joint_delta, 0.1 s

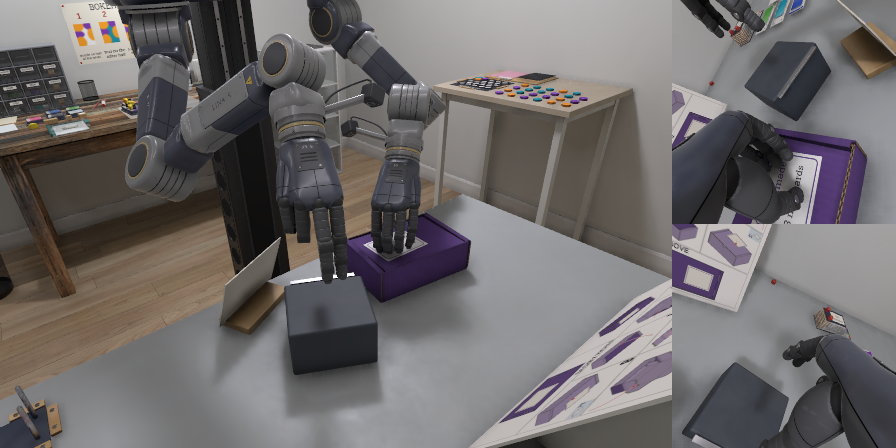R joints 23 57 -46 82 13 -98 48, 616 -210 170, 0 0 -100, 90 -44 0, 96, tips 15 -12 123, 24 106 124, 6 107 125, -10 40 66, -21 39 60. L joints 16 53 -63 78 51 -65 -6, 543 -38 74, 1 -1 -100, -59 81 -2, 29, tips 15 -25 125, 21 -69 126, 4 -69 125, -12 -70 122, -28 -71 109. Torso joints 566. Base. Camera 1013 -469 473, -71 50 -50, 59 80 -5

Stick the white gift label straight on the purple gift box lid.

R500500500502500499500499t500501500i500500501m500500500r500500500l500500499 L509501501525499481510500t500501499i500500500m500500500r500500500l500500500 B500500500
